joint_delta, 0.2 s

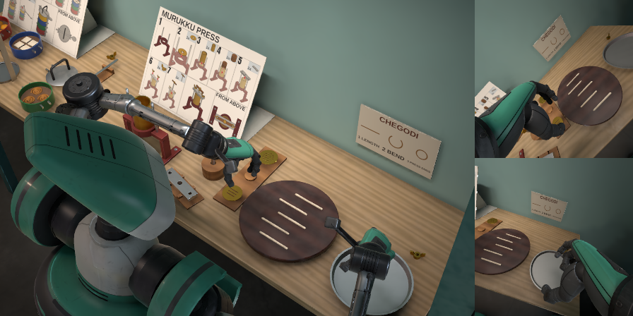R joints 121 109 -100 128 94 -61 31, 414 -342 224, 2 39 -92, 100 -6 0, 43, tips 15 7 120, 15 87 120, 6 43 74, -10 40 66, -22 39 60. L joints 104 38 -86 124 63 -82 74, 448 10 206, -1 -1 -100, -97 24 1, 50, tips 15 -15 124, 24 -79 125, 6 -80 125, -10 -40 66, -21 -39 59. Torso joints 234. Base. Camera -354 -695 1445, 50 45 -74, 63 -77 -4

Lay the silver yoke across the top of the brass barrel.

R500500500500499500500499t499500500i500500500m500500500r500500500l500500500 L470607490555479532461502t500501500i500499500m500500500r500500500l500500500
